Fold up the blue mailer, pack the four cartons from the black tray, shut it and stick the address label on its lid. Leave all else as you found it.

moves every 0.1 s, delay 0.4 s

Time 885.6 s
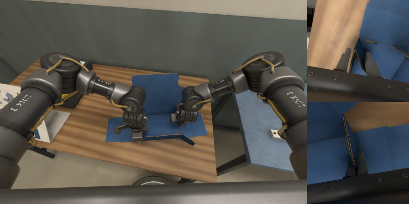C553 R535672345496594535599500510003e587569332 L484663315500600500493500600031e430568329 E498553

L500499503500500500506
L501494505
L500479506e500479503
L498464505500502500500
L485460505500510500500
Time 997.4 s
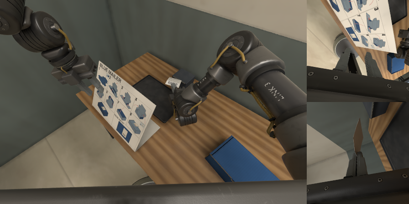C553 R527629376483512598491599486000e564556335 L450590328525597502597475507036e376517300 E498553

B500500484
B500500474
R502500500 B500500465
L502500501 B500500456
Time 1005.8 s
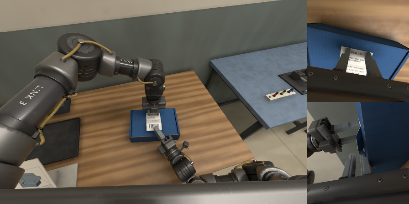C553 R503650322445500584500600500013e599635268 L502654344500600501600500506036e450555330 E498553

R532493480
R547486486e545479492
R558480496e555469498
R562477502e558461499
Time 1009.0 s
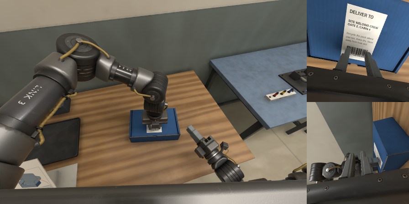C553 R540636317445500584500600500014e634613262 L503654323500600501600500506036e449555329 E498553

hold
R500500501500500500540 L499499500499500500534
R500500501500500500540 L499491500
R500500501500500500540 L498476502
R500500499500500500540 L495463504
R500499499500500500530 L479460510e476466502
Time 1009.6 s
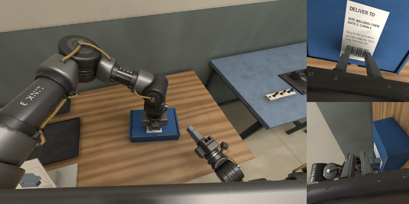C553 R540636317445500584500600500014e634613262 L503655323500600501600500506036e450556330 E498553

L462464515e458466502
L449469520
L446474520
L452479517
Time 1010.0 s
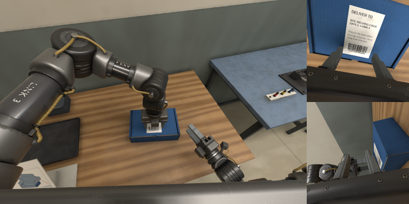C553 R540636316445500584500600500044e634613262 L502647323500600501600500507070e448551329 E498553

L463484513
L479490508
hold
hold
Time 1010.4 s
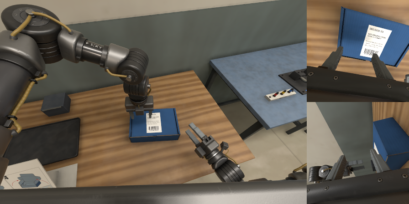C553 R541636316445500584500600500060e635613262 L485634330500600501600500507070e429539329 E498553

hold
hold
hold
L500500499
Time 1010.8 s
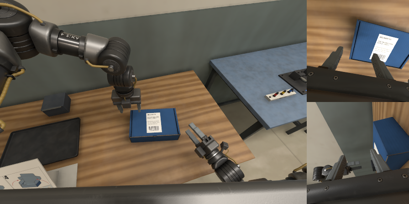C553 R541636317445500584500600500060e634613262 L475630334500600501600500506070e419535328 E498553

hold
hold
hold
hold
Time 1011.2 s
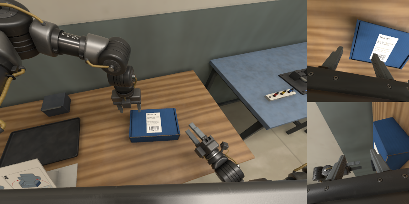C553 R541636317445500584500600500060e634613262 L475630334500600501600500506070e419535328 E498553

hold
hold
hold
hold
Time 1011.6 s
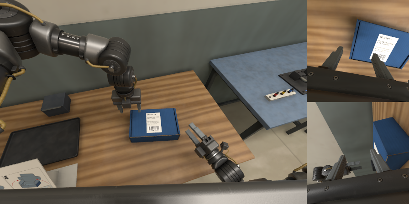C553 R541636317445500584500600500060e634613262 L475630334500600501600500506070e419535328 E498553

hold
hold
hold
hold
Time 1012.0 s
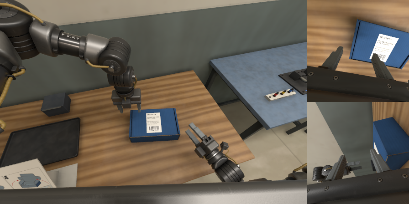C553 R541636317445500584500600500060e634613262 L475630334500600501600500506070e419535328 E498553

done
